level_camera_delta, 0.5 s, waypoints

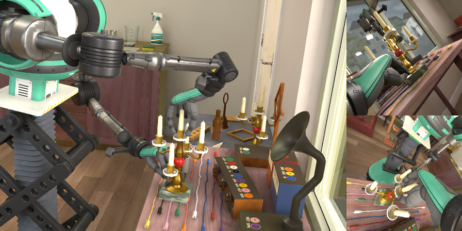R 48 430 1139, 0 100 0, -87 0 49, 25, tips 15 27 124, 24 67 125, 7 67 125, -10 40 66, -21 39 60. L 24 602 1179, 54 64 -55, -45 77 46, 0, tips 15 -48 122, 24 -51 126, 5 -50 125, -10 -43 56, -22 -42 51. Base. Camera 703, 2 32 95, 100 -6 0

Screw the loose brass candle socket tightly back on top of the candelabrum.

R499501500499518499487t500505500i500493500m500491500r500500499l500500500 L500493499499500500500t501494498i498507497m500506496r500500500l500500500 B500500500
